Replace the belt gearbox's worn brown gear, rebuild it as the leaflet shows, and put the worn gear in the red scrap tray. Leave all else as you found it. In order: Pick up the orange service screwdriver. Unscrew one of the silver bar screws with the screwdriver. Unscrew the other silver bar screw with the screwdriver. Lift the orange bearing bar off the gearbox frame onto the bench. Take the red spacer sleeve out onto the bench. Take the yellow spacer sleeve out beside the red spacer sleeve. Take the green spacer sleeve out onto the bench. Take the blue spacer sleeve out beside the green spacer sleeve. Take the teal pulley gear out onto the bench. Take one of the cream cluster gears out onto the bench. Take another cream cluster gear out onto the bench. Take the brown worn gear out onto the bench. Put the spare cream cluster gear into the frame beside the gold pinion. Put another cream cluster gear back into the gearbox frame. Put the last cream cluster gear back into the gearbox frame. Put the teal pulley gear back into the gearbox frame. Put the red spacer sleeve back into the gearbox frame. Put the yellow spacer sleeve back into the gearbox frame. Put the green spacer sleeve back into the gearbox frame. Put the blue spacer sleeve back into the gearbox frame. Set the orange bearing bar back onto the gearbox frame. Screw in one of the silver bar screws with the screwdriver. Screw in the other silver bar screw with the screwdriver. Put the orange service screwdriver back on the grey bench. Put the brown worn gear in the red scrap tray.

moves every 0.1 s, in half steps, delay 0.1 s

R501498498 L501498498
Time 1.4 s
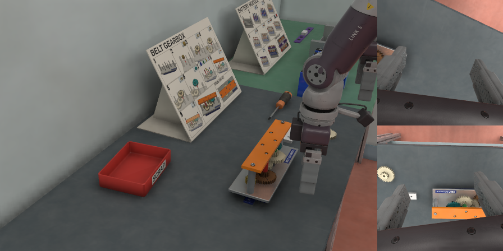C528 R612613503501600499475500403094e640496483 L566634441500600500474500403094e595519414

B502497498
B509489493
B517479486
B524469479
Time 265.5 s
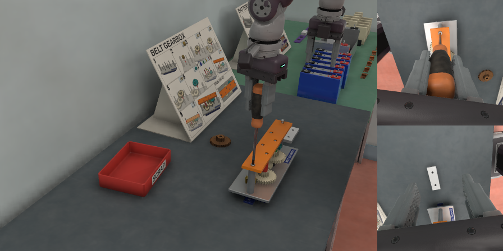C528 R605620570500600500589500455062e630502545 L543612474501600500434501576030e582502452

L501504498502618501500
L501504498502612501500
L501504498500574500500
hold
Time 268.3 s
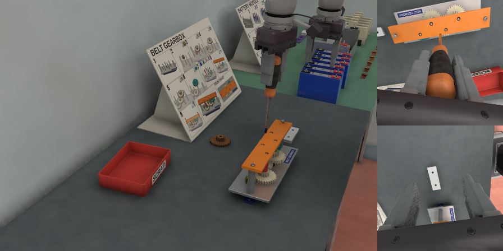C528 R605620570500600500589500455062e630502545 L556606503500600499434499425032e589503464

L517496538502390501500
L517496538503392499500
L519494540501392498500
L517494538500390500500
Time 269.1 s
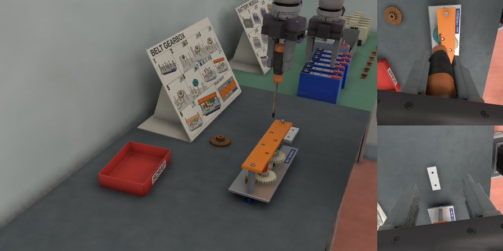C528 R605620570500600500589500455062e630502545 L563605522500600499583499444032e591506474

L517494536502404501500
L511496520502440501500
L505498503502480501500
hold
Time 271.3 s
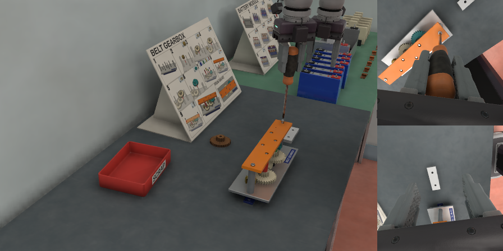C528 R605620570500600500589500455062e630502545 L571610528500600500598500520032e594509479

L502510497500508500500
L501506498502548501500
L502506497502592501500
L499506497500612500500
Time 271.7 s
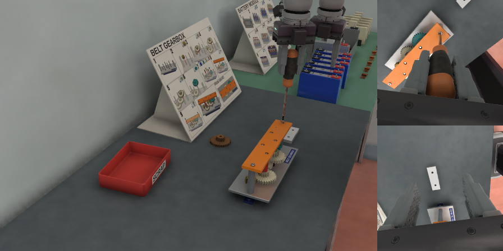C528 R605620570499600500589500455062e630502545 L571611528500600500600500504032e593510479

L499504497500616500500
L499504497500616500500
L499504497500616500500
L499504497500614500500
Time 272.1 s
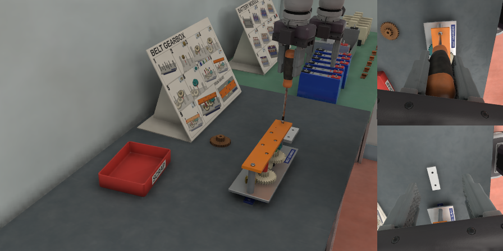C528 R605620570500600500589500455062e630502545 L571611528500600500567500426032e593510479

L499504497500614500500
L499504497502616501500
L501504496502616501500
L501504498500614500500
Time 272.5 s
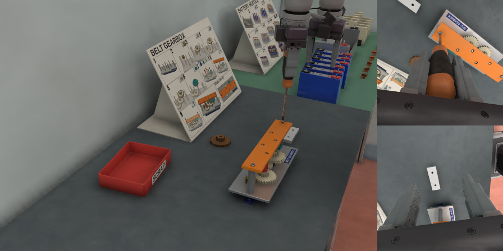C528 R605620570500600500589500455062e630502545 L571611528500600500485500401032e593510479

L501504498500616500500
L499504497500616500500
L499504497502616501500
L499504497502616501500
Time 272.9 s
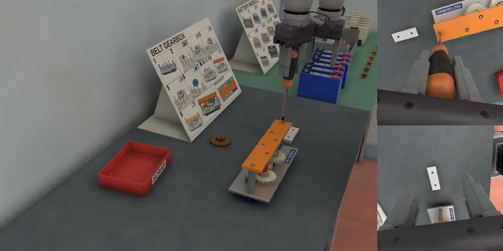C528 R605620570500600500589500455062e630502545 L571611528501600500414500449032e593510479

L501504498502614501500
L501504498502616501500
L499506497502616501500
L499506497502614501500
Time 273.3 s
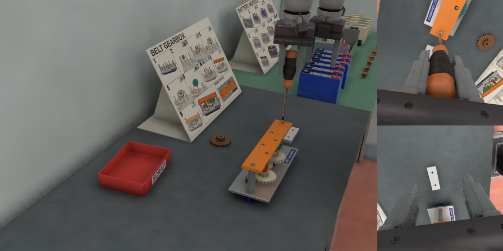C528 R605620570500600500589500455062e630502545 L571611528500600500406500534032e593510479

L501506498502614501500
L501506498502616501500
L500506500500614500500
L501506498500616500500
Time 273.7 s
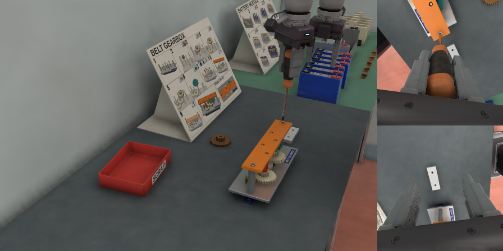C528 R605620570500600500589500455062e630502545 L571611528500600500467500594032e593510479

L501506498502616501500
L499506497502616501500
L499506497503608499500
L499506497502568501500
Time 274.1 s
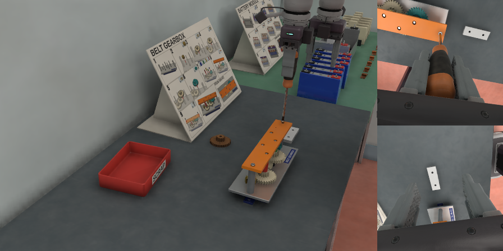C528 R605620570499600500589500455062e630502545 L571611528500600499552500586032e593510480

hold
hold
hold
L499496497
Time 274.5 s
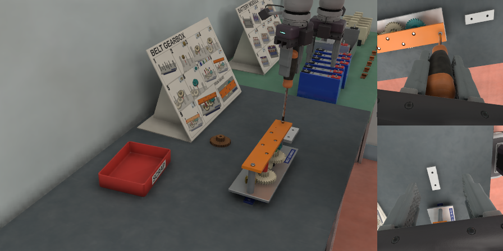C528 R605620570499600500589500455062e630502545 L571611528500600500574500567032e593510480

L499488497500492500500
L499486497500450500500
L502492497502408501500
L502496497500392500500
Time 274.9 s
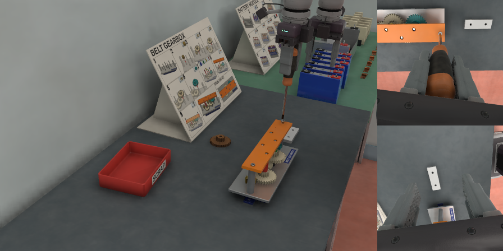C528 R605620570500600500589500455062e630502545 L571610528500600500554500584032e594509479

L502498497500390500500
L501498498500388500500
L501498498500390500500
L501498496500390500500
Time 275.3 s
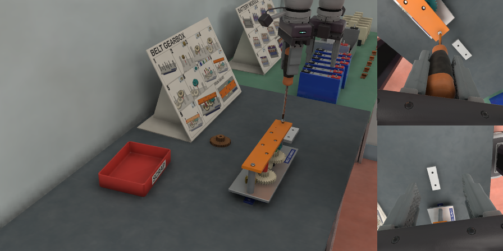C528 R605620570500600500589500455062e630502545 L571610528500600500471500596032e594509479

L501498496500390500500
L502498497500388500500
L502498497500388500500
L502498497500388500500
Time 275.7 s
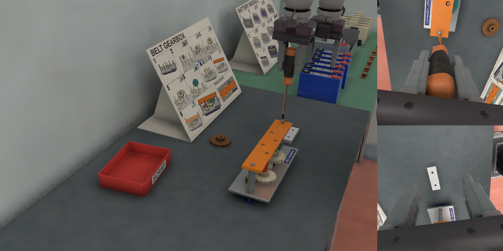C528 R605620570500600500589500455062e630502545 L571610528500600500409500541032e594509479

L501498498500388500500
L501498498500390500500
L502498497500388500500
L502498497500388500500
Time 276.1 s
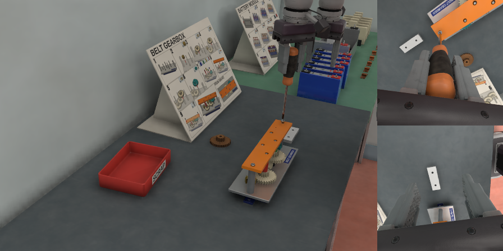C528 R605620570500600500589500455062e630502545 L571610528500600500410500457032e594509479

L499498497500388500500
L499498497502388501500
L501498498502388501500
L502498497500390500500
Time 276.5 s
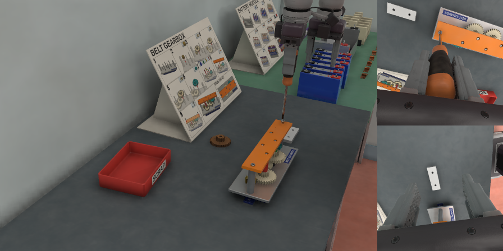C528 R605620570500600500589500455062e630502545 L571610528500600500475500403032e594509479

L502498497500390500500
L499500497502388501500
L499500497502396501500
L502500497500436500500
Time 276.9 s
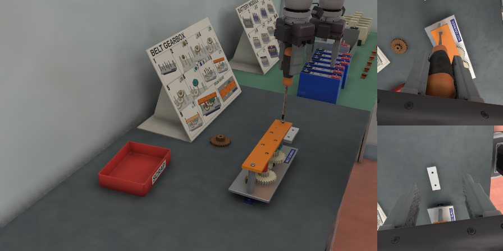C528 R605620570500600500589500455062e630502545 L571610528500600500556500417032e594509479

L502498497500478500500
hold
hold
L501500496
L501502496
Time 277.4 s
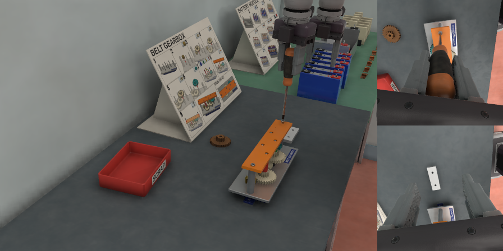C528 R605620570500600500589500455062e630502545 L571610528500600500571500429032e594509479

L499506497
L501508498500508500500
L502506497502548501500
L501502496502590501500
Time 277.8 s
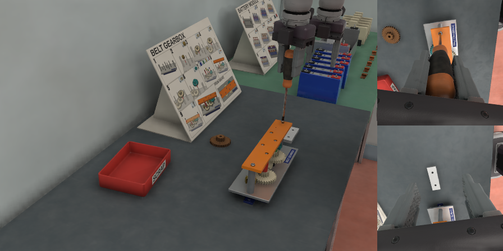C528 R605620570500600500589500455062e630502545 L571611528500600500569500427032e593510479

L499502497500608500500
L499504497500614500500
L499504497500614500500
L501504496500614500500
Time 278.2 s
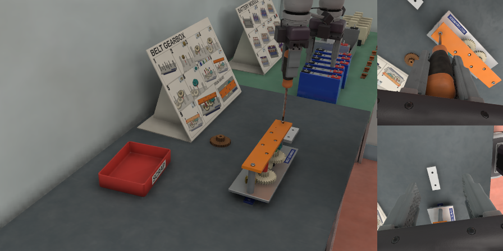C528 R605620570500600500589500455062e630502545 L571611528500600500499500400032e593510479

L501504496501614503500
L501504496501614503500
L499504497499614502500
L499504497499614502500
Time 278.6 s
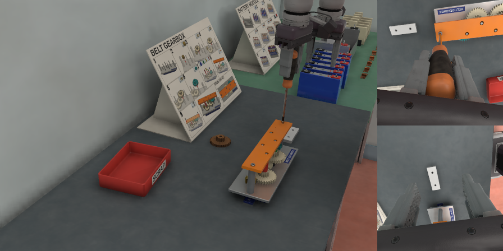C528 R605620570500600500589500455062e630502545 L571611528500600501422501437032e593510479

L499504497500614500500
L499504497500614500500
L499504497501614503500
L501504496501614503500
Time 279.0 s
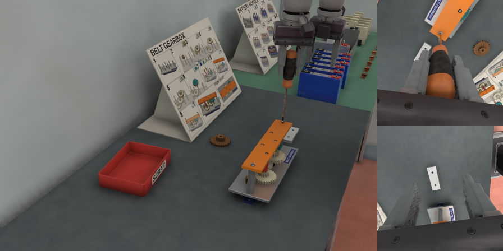C528 R605620570500600500589500455062e630502545 L571612528501600500402501519032e593510479

L499504497501614503500
L499504497502614501500
L499504497502614501500
L499504497502614501500
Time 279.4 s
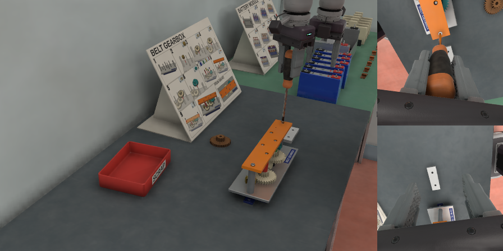C528 R605620570500600500589500455062e630502545 L571612528501600500452500587032e593510479

L501504498501614503500
L501504498501614503500
L499504497502614501500
L499502497502604501500
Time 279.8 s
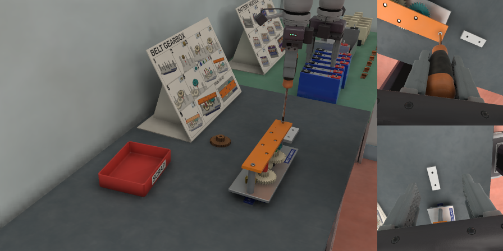C528 R605620570500600500589500455062e630502545 L571612528500600500536500593032e593510479

L499496497502566501500
L499488497500514500500
L501488498500456500500
L502494497500410500500
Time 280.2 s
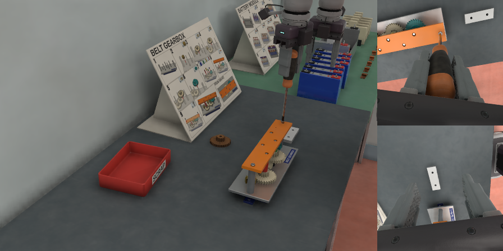C528 R605620570500600500589500455062e630502545 L571611528500600500575500566032e593510479

L502496497500392500500
L501498496499390502500
L499498497499390502500
L501498498500388500500
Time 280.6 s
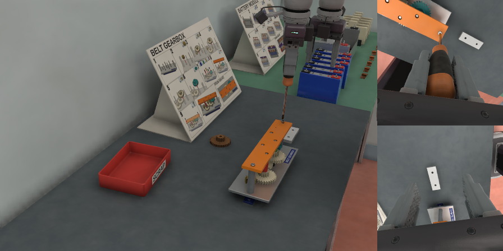C528 R605620570500600500589500455062e630502545 L571610528500600500508500600032e594509479

L502498497500388500500
L502498497500390500500
L502498497500390500500
L502498497500388500500
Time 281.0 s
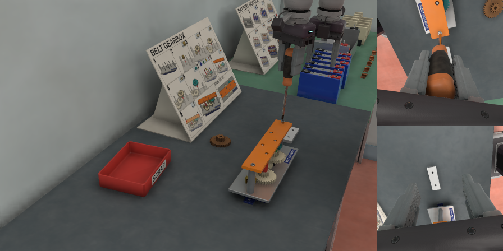C528 R605620570500600500589500455062e630502545 L571610528500600500429500571032e594509479

L502498497500388500500
L501498498500388500500
L499498497500388500500
L501498496500388500500
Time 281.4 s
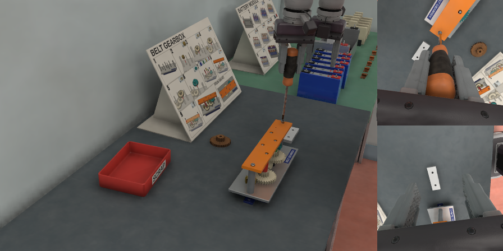C528 R605620570500600500589500455062e630502545 L571610528500600500400500492032e594509479

L502498497500390500500
L501498498502390501500
L501498498502388501500
L502498497501388498500
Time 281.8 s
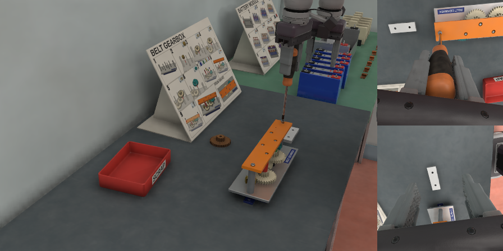C528 R605620570500600500589500455062e630502545 L571610528500600500441500419032e594509479

L502498497501388498500
L499498497500388500500
L499500497500388500500
L501500498500398500500
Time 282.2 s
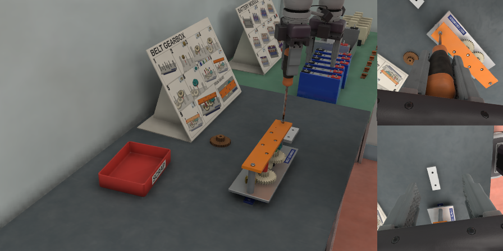C528 R605620570500600500589500455062e630502545 L571610528500600500524500403032e594509479

L502498497500436500500
hold
hold
L499498497499500502500
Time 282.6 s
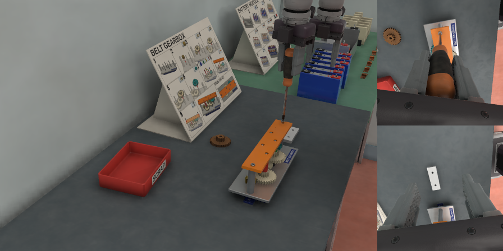C528 R605620570500600500589500455062e630502545 L571610528501600500568500426032e594509479

hold
hold
L502500497503500499500
L502502497
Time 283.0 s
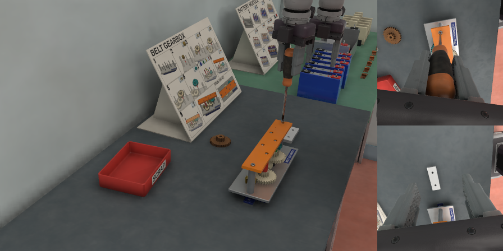C528 R605620570500600500589500455062e630502545 L571610528500600500568500426032e594510479

L502506497
L502508497500508500500
L501506498500548500500
L501504498500590500500
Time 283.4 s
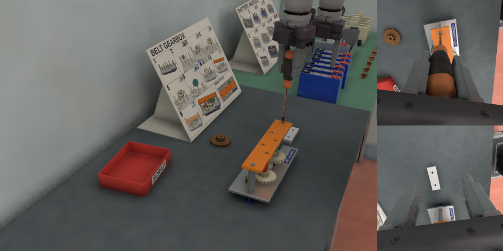C528 R605620570500600500589500455062e630502545 L571612528500600500566500425032e594510479

L502504497502608501500
L501504496502612501500
L499504497500612500500
L499504497500614500500
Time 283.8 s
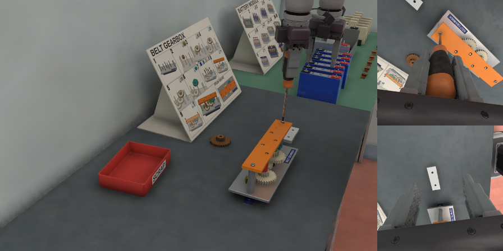C528 R605620570500600500589500455062e630502545 L571612528500600501496501400032e594510479

L501504498500614500500
L501504498502614501500
L502504497502612501500
L499504497502612501500
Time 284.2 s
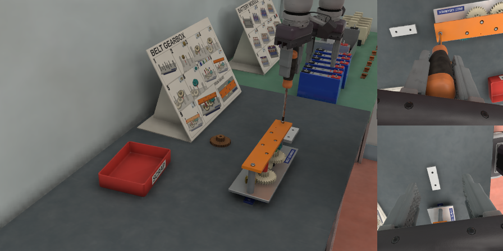C528 R605620570500600500589500455062e630502545 L571612528500600500421500439032e593510479

L499504497500614500500
L501504498500614500500
L501504498501612503500
L501504498502614501500
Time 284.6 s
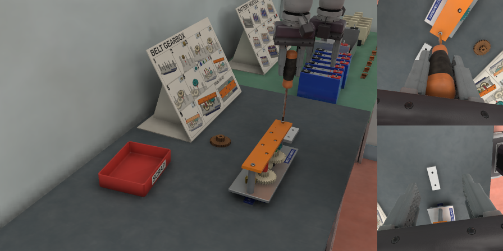C528 R605620570500600500589500455062e630502545 L571612528501600500402501520032e593510479

L499504497502614501500
L499504497502612501500
L499504497502612501500
L501504498502614501500
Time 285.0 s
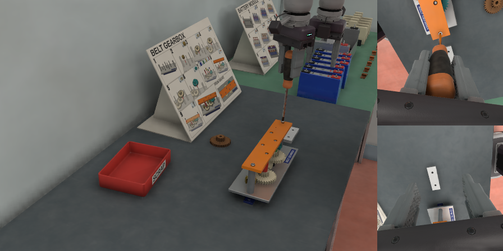C528 R605620570500600500589500455062e630502545 L571612528500600500452500588032e593510479

L501504498502612501500
L501504498502612501500
L501504498502614501500
L501502498502604501500
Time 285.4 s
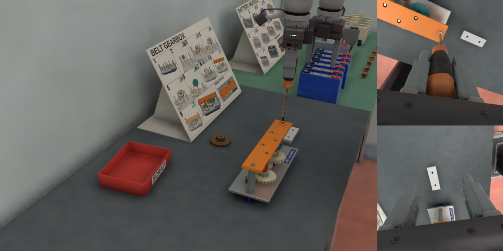C528 R605620570500600500589500455062e630502545 L571612528500600500536500593032e593510479

L501496498502564501500
L501488498500516500500
L499488497501456498500
L499494497501410498500
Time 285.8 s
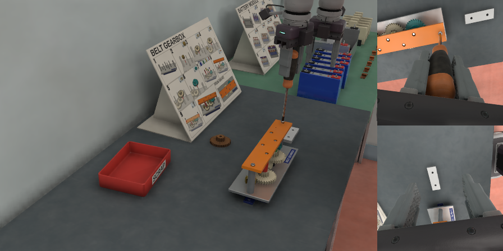C528 R605620570500600500589500455062e630502545 L571611528500600500575500566032e594510479

L502498497500392500500
L502498497499390502500
L502498497500390500500
L499498497500388500500
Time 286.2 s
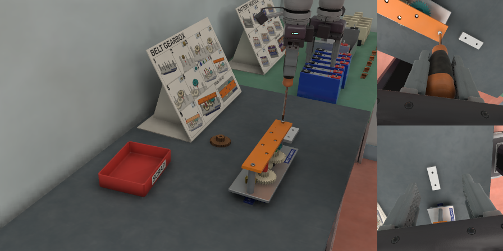C528 R605620570500600500589500455062e630502545 L571610528500600500508500600032e594509479

L499498497500390500500
L501498498500388500500
L502498497500388500500
L502498497500390500500
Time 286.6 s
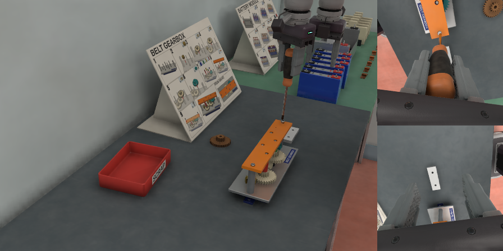C528 R605620570500600500589500455062e630502545 L571611528500600500429500571032e594509479

L502498497501388498500
L501498496501388498500
L499498497500390500500
L501498498500388500500
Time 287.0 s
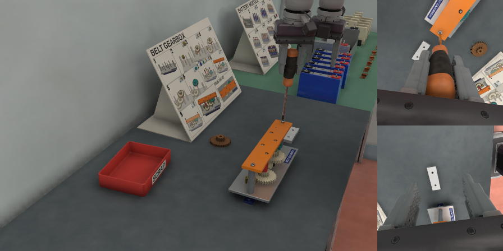C528 R605620570500600500589500455062e630502545 L571611528500600501400500492032e594509478

L502498497501388498500
L502498497501388498500
L501496498500388500500
L501496498500388500500
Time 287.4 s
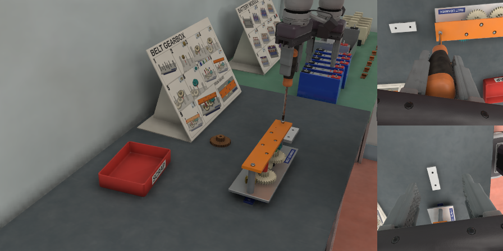C528 R605620570500600500589500455062e630502545 L571611528500600501442501419032e594509478

L502498497500390500500
L501500496500390500500
L499500497501388498500
L501500498501396498500
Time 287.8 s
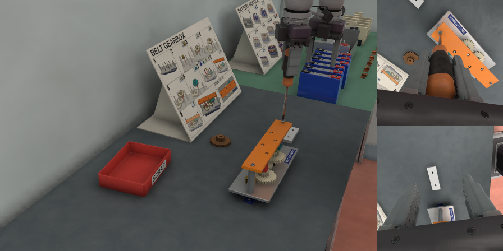C528 R605620570500600500589500455062e630502545 L571610528500600500523500403032e594509479

L502498497500438500500
L501498496501480503500
hold
L501498498500498500500
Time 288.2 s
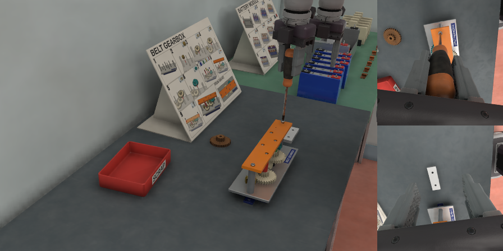C528 R605620570500600500589500455062e630502545 L571611528500600501567500426032e594509479

hold
hold
hold
L502500497
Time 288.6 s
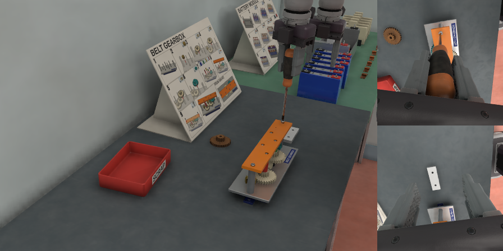C528 R605620570500600500589500455062e630502545 L571611528500600500568500427032e594510479

L502506497
L501508496500510500500
L499506497500550500500
L499504497500590500500
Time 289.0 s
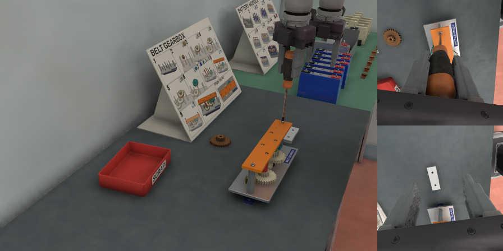C528 R605620570500600500589500455062e630502545 L571612528500600500561500421032e594510479

L501504498500608500500
L501504498500612500500
L501504496500612500500
L501504496502612501500
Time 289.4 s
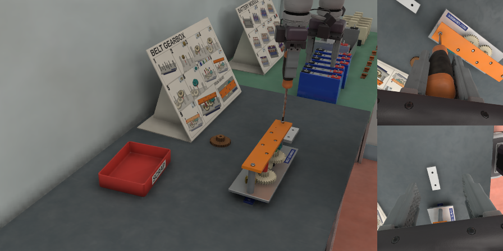C528 R605620570500600500589500455062e630502545 L571612528500600500484500401032e593510480

L501504496500612500500
L501504498500614500500
L501504498500614500500
L501504498500612500500
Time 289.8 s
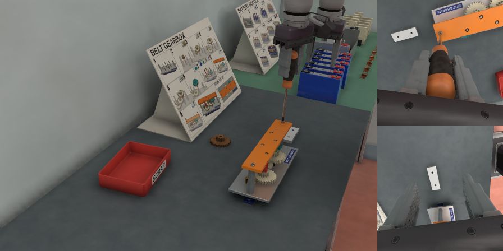C528 R605620570500600500589500455062e630502545 L571612528500600500415500448032e593510479

L501504496502612501500
L501504496502612501500
L501504498500614500500
L501504498500612500500
